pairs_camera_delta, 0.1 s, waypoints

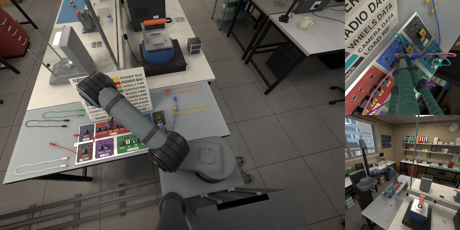R -221 16 864, 44 32 84, 87 -37 -32, 21. Base. Camera 1706, 0 -46 -89

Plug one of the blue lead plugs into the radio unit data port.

position x=+2 y=+7 z=-4 rotation rx=-0.2 ry=+0.2 rz=-0.3 grip=-10 | base forward=+0 left=+0 turn_left=+0.0
